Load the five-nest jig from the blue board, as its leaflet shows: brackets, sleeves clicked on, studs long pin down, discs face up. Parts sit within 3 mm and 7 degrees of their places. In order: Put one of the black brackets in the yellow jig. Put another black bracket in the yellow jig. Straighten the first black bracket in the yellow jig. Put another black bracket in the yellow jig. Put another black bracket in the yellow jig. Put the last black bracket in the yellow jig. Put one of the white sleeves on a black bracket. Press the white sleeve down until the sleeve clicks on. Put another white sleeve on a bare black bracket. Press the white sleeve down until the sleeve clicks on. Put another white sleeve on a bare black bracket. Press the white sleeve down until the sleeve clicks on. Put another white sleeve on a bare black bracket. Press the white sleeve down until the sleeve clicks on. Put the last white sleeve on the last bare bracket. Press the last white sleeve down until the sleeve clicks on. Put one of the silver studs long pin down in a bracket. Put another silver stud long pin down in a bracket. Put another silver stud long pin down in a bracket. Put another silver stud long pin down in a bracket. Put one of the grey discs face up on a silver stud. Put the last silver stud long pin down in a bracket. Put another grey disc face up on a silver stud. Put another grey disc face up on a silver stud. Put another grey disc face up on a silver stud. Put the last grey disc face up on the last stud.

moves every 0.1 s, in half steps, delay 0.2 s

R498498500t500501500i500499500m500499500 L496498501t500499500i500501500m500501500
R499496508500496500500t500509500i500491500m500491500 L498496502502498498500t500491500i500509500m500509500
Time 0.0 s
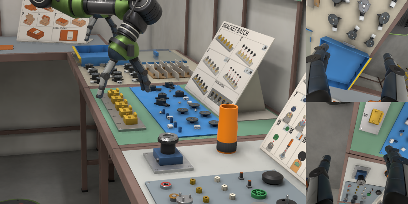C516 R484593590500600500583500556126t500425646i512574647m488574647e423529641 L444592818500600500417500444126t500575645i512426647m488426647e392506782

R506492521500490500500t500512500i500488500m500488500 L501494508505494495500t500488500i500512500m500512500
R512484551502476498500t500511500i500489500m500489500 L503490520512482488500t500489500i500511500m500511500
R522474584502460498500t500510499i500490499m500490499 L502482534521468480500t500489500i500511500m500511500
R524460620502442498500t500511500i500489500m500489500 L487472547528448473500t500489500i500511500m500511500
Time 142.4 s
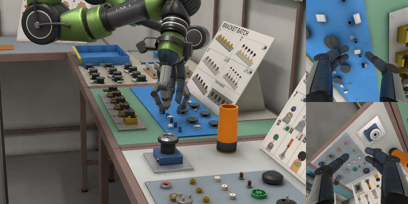C516 R515580525500600500532500595038t500472645i512527647m488527647e439543562 L519617629500600500401500511039t500529645i512473647m488473646e461527652

hold
hold
hold
hold
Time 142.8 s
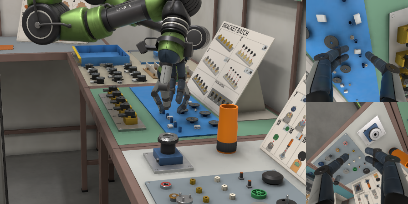C516 R515580525500600500532500595038t500472645i512527647m488527647e439543562 L519617629500600500401500511039t500529645i512473647m488473646e461527652

hold
L496504503500502500500t500499500i500501500
L495512504t500496499i500504499m500503500
L495522504501504498500t500497500i500504500
L496532503t500497500i500503500m500502500
L497530501t500493498i500506499m500505499
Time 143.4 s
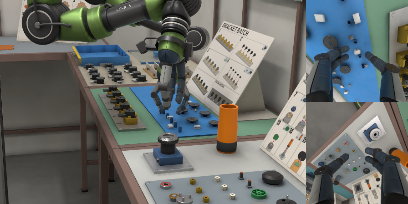C516 R515580525500600500532500595038t500472645i512527647m488527647e439543562 L518619629500600500401500512034t500526645i512475646m488475646e461527652

L497526501t500499500i500501500m500501500
Lt500495499i500505499m500504499
Lt500502502i500498501m500500501
Lt500502501
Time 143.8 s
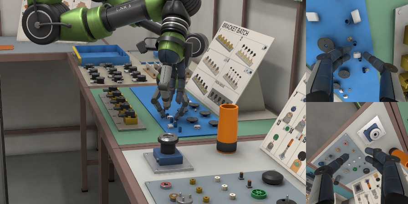C516 R515580525500600500532500595038t500472645i512527647m488527647e439543562 L518623629500600501401500513027t500522644i512479646m488477646e464525651

hold
Li500498500
hold
Lt500496500i500504500m500504500
Lt500489500i500511500m500511500
Lt500497499i500503499m500503499
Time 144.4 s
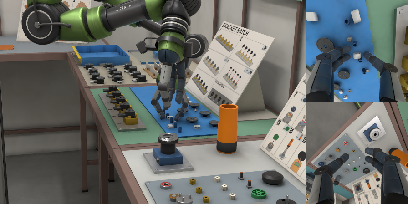C516 R515580525500600500532500595038t500472645i512527647m488527647e439543562 L518623629500600500401500513029t500524645i512477647m488477647e464525651

Lt500494498i500505498m500506498
Lt500492497i500507498m500507498
hold
Li500505499
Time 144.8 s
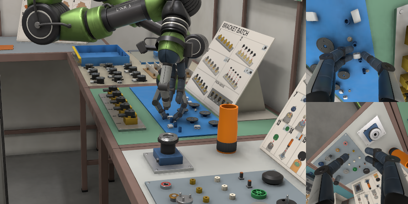C516 R515580525500600500532500595038t500472645i512527647m488527647e439543562 L518623629500600500401500513015t500517644i512484645m488484646e464525651

Lm500508498
Lm500509497
hold
hold
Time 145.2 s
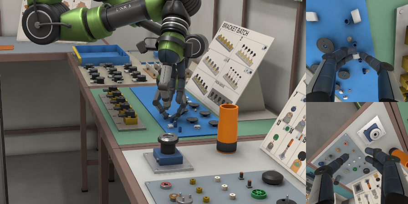C516 R515580525500600500532500595038t500472645i512527647m488527647e439543562 L518623629500600501401500513010t500514644i512490644m488483647e464525651

L497488501496500494500
L496476503492500485500
L490456506489502474500
L486438511487504464500
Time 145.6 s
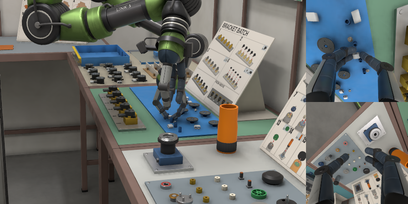C516 R515581525500600500532500595038t500472645i512527647m488527647e439543562 L519622629503600499401503513010t500514644i512490644m488484647e461527652

L477428518487510460500
L460428534491520457500
L439436552497534458500
L417454574508550466500
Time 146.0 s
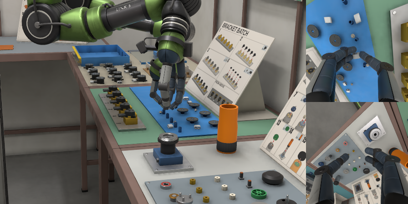C516 R515580525500600500532499595038t500472645i512527647m488527647e439543562 L516612631522597492404524517010t500514644i512490644m488484647e440538659

L399474592519562476500
L386488603528570485500
L381496609532574490500
L378500610536576496500
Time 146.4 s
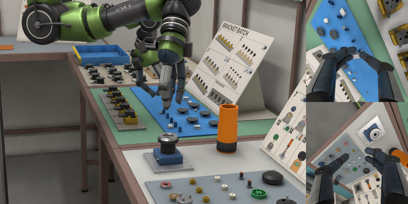C516 R515580525500600500532499595038t500472645i512527647m488527647e439543562 L503607643535593489418536546010t500514644i512490644m488484647e415543667

L377500612538576500500
L378502610537576506500
L380502611537576510500
L380504611535578516500
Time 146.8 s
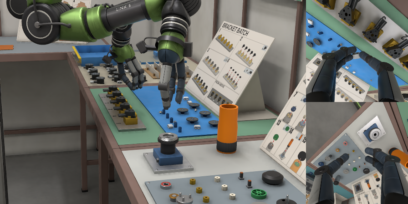C516 R515580525500600500532500595038t500472645i512527647m488527647e439543562 L483607661532595492446525580010t500514644i512490644m488484647e393541674

L382506610530578520500
L391512602521572524500
L404520590513564527500t500496499m500510496
L427536568506550528500
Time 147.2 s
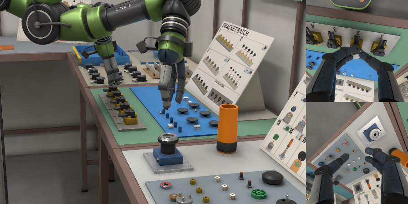C516 R515580525500600500532500595038t500472645i512527647m488527647e439543562 L465608678520598496482507598010t500514644i512490644m488484647e373535674

L448548548500536527500
L472550528497520519500
L488540514
L495526506
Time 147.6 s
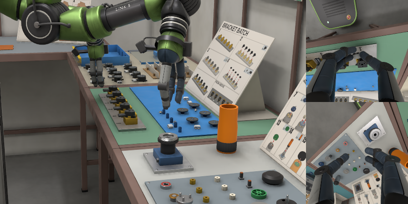C516 R515580525500600500532500595038t500472645i512527647m488527647e439543562 L455614687505600494505505600010t500515644i512490644m488484646e369533664

hold
hold
hold
hold
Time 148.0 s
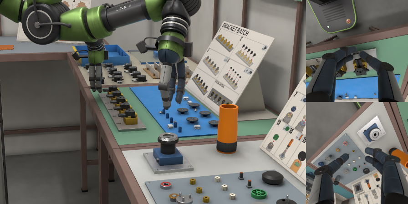C516 R515580525500600500532500595038t500472645i512527647m488527647e439543562 L454618688503600494506506600010t500515644i512490644m488484646e371533663

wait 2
L500500500502502501500
L502500501501504503500
L504498502501506503500
L505498503
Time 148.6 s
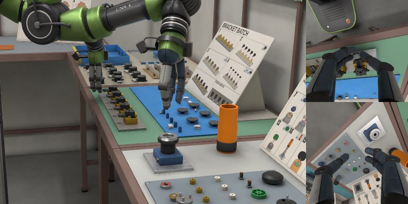C516 R515580525500600500532500595038t500472645i512527647m488527647e439543562 L454618688502600494507506600010t500515644i512490644m488484646e371533664

L507498504
L510500503
L512500504
L513500505
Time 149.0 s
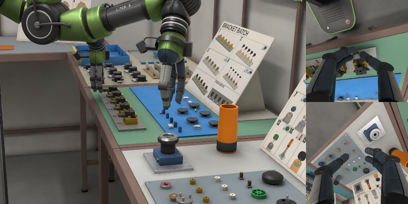C516 R515580525500600500532500595038t500472645i512527647m488527647e439543562 L456617688501600494509506599010t500515644i512490644m488484646e372534664

L512500504
hold
L504498502
L502498501
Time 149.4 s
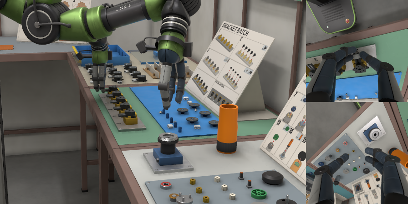C516 R515580525500600500532500595038t500472645i512527647m488527647e439543562 L457618689501600494509506599010t500515644i512490644m488484646e374535664

hold
hold
L503498499t500497499m500505498
Lt500499500m500501500
Lt500501500i500499500m500499500
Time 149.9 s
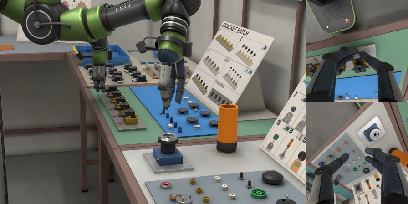C516 R515580525500600500532500595038t500472645i512527647m488527647e439543562 L458617689501600494509506599010t500515644i512490644m488484646e374535664

L501500498t500503500i500497500m500498500
L499500497t500504500i500495500m500497500
L495500497500498500500t500505500i500493501m500496500
L490500497502494501500t500505500i500492501
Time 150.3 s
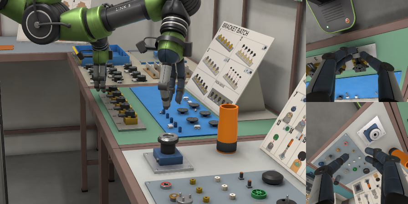C516 R515580525500600500532500595038t500472645i512527647m488527647e439543562 L458617689502600494509506599014t500517645i512489644m488482646e374535664

L486500497502488501500t500504501i500493502
L480502494504480502500
L475504492504472502500i500497501
L471506499505466503500
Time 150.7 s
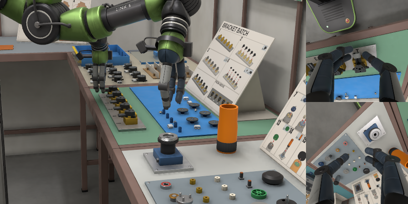C516 R515580525500600500532500595038t500472645i512527647m488527647e439543562 L457617688501600495505505600025t500522645i512481646m488479646e373535665

L471504508505464503500
L473502522505464503500
L480500530505466503500i500499500
L486500527504476502500
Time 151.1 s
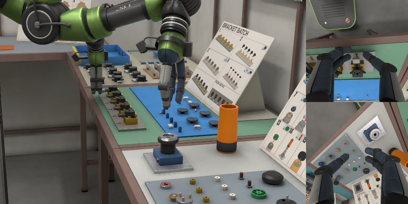C516 R515580525500600500532500595038t500472645i512527647m488527647e439543562 L453618688501600498487502599027t500523646i512479646m488478647e373535665

hold
hold
hold
hold
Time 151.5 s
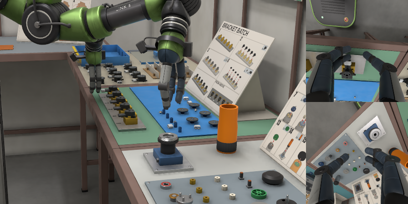C516 R515580525500600500532500595038t500472645i512527647m488527647e439543562 L451618692500600500474500597028t500523646i512478646m488478647e374535663

L502498501
L504498502501500498500
L512498504503500495500
L520500506504500488500
L523500507506500485500
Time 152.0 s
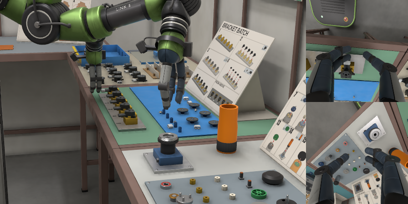C516 R515580525500600500532500595038t500472645i512527647m488527647e439543562 L451618692501600500474500597028t500523646i512478646m488478647e375535663

L523500507504500484500
L524500506
L518500505m500499501
L500498500500498504500
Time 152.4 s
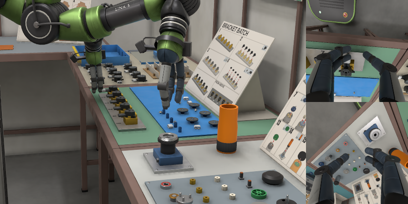C516 R514580525501600500532499595038t500472645i512527647m488527647e439543562 L452618693507600502475500597027t500523646i512478646m488479646e373535663

L480496494497498514500
L475498492496498516500
Lm500499500
hold
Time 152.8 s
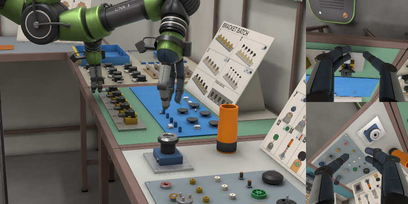C516 R515580525500600500532500595038t500472645i512527647m488527647e439543562 L451618692502600501475499597028t500523646i512478646m488478647e373535663

Lm500500499
hold
L497498501
hold
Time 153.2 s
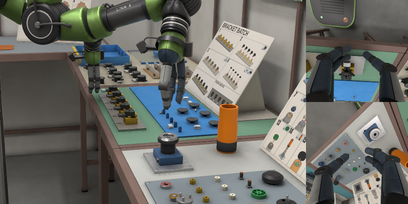C516 R515580525500600500532500595038t500472645i512527647m488527647e439543562 L449618692500600501474500597028t500523646i512478646m488478646e373534663

L499486502
L501474498
L509454487500502500500
L523444469500504500500
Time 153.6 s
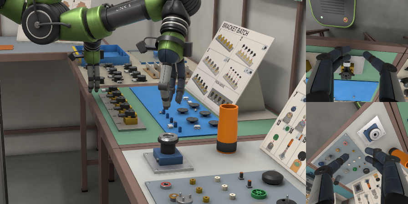C516 R515580525500600500532500595038t500472645i512527647m488527647e439543562 L449616692500600500474500597028t500523646i512478646m488478646e372534663

L545452442500506500500
L567470418500510500500
L585486395499512502500
L597496381497514501500
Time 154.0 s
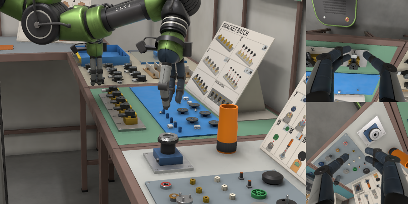C516 R515580525500600500532500595038t500472645i512527647m488527647e439543562 L455609685500600501477499597028t500523646i512478646m488478646e375535670

L604498372497516501500
L607500366497516501500
L608498364497516501500
L608498364497516501500
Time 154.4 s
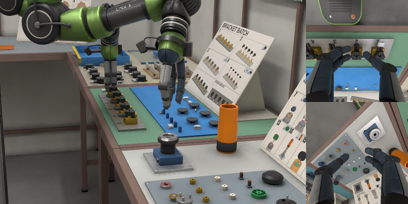C516 R515580525500600500532500595038t500472645i512527647m488527647e439543562 L471609666500600501485499599028t500523646i512478646m488478646e393541675

L607498366498516499500
L607498366498516499500
L606498368498516499500
L606498368498516499500
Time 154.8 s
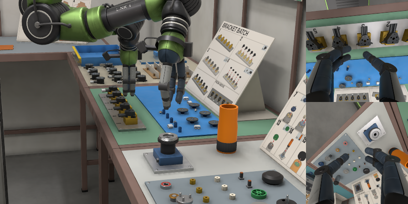C516 R515580525500600500532500595038t500472645i512527647m488527647e439543562 L489609645500600501494499600028t500523646i512478646m488478646e414543667

L604500369498516499500
L602504372498516499500
L590518387498514499500
L575532406498512499500
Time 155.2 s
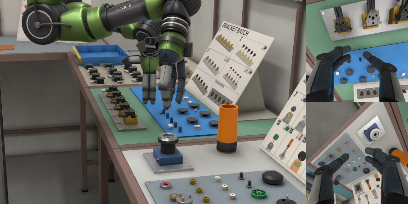C516 R515580525500600500532500595038t500472645i512527647m488527647e439543562 L506609624500600501503499600028t500523646i512478646m488478646e435539653

L552538434498508499500
L530536459498506499500
L514524482
hold
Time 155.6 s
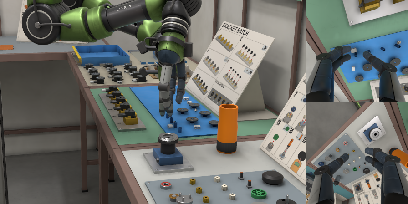C516 R515581525500600500532500595038t500472645i512527647m488527647e439543562 L516615611499600501508500600028t500523646i512478646m488478646e449531641

hold
hold
hold
hold
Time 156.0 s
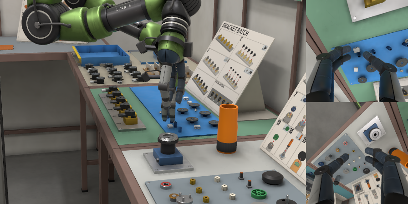C516 R515580525500600500532500595038t500472645i512527647m488527647e439543562 L517617610500600500509500600028t500523646i512478646m488478646e450530640

L497498501
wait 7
L499504502
L500512500
L500524500
L499534502
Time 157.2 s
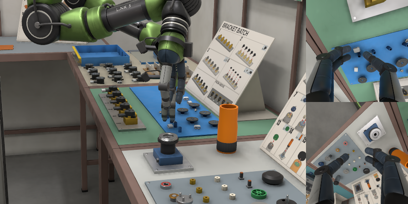C516 R515580525500600500532500595038t500472645i512527647m488527647e439543562 L517617610500600500509500600028t500523646i512478646m488478646e451530640

L497534501
L497528501
hold
hold
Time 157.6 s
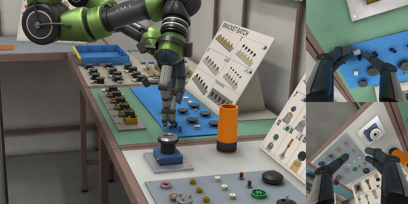C516 R515580525500600500532500595038t500472645i512527647m488527647e439543562 L517622610500600500509500600028t500523646i512478646m488478646e454527638

hold
hold
hold
Lt500491500i500508500m500507500
Lt500498499i500501500m500501500
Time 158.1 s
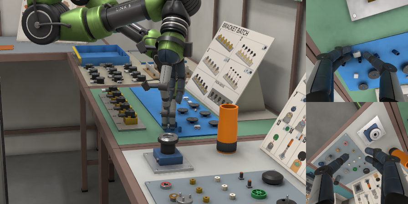C516 R515580525500600500532500595038t500472645i512527647m488527647e439543562 L517623610500600500509500600028t500523646i512478646m488478646e454527637

Lt500495498i500503499m500503499
Lt500492497i500506498m500506498
Lt500491497i500507498
Lt500493498
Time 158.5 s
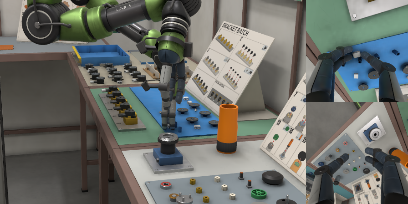C516 R515581525500600500532500595038t500472645i512527647m488527647e439543562 L517624610500600500509500600017t500516644i512483646m488482645e454527637

Lt500496499m500505499
Li500501500m500506498
Lm500507498
Li500501500
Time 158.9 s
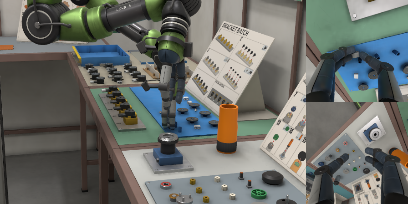C516 R515580525500600500532500595038t500472645i512527647m488527647e439543562 L517623610500600500509500600011t500513643i512488644m488482646e454527637

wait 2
L499486502t500496499
L498470504
L490442511
L479424523
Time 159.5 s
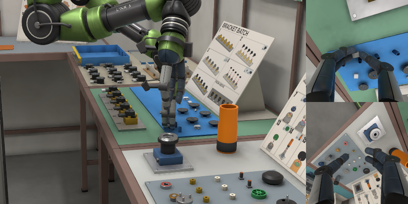C516 R515580525500600500532500595038t500472645i512527647m488527647e439543562 L517623610500600500509500600011t500514644i512489644m488483646e453528638

L457424545498502499500
L433438569
L409462595497502501500
L392480613497502501500
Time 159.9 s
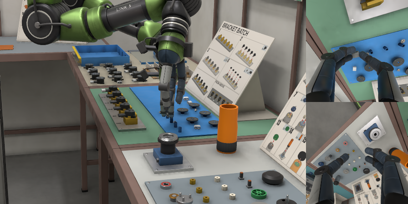C516 R515581525500600500532499595038t500472645i512527647m488527647e439543562 L514612614500600499509501600011t500513644i512489644m488483646e442535647

L382492624497502501500
L378498628498502499500
L377500630496502498500
L377500630
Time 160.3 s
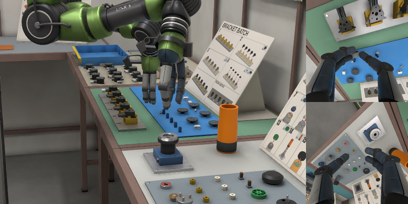C516 R515580525500600500532499595038t500472645i512527647m488527647e439543562 L498609631500600498510502599011t500513644i512489644m488483646e421542663

L377498630496504500500
L379500626
L385502618
L396510606498502499500
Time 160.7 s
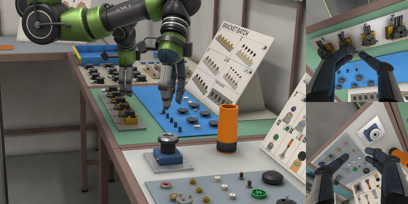C516 R515580525500600500532499595038t500472645i512527647m488527647e439543562 L479609651501600495512505599011t500513644i512489644m488483646e396541676

L416526585
L439542561
L464548535
L482542518
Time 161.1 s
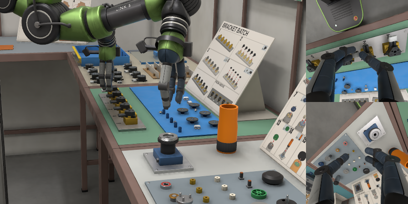C516 R515580525500600500532500595038t500472645i512527647m488527647e439543562 L463611668501600493513506599011t500513644i512489644m488483646e379536678

L493528505
hold
hold
hold
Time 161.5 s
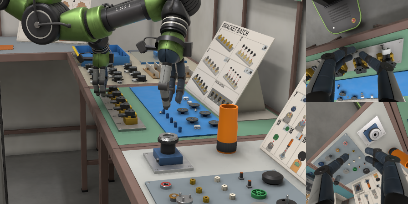C516 R515580525500600500532500595038t500472645i512527647m488527647e439543562 L460617671501600494513506599011t500513644i512489644m488483646e377536678

hold
hold
Lm500508498
hold
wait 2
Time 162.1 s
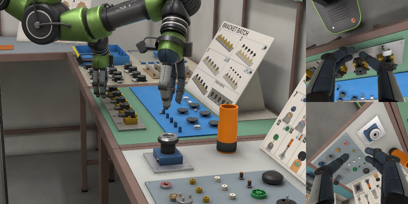C516 R515580525500600500532500595038t500472645i512527647m488527647e439543562 L460618671501600494513506599010t500514644i512489644m488483646e377536678

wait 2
L500498500
L503498499
L506498501
L506500501
L508500502
L510500503
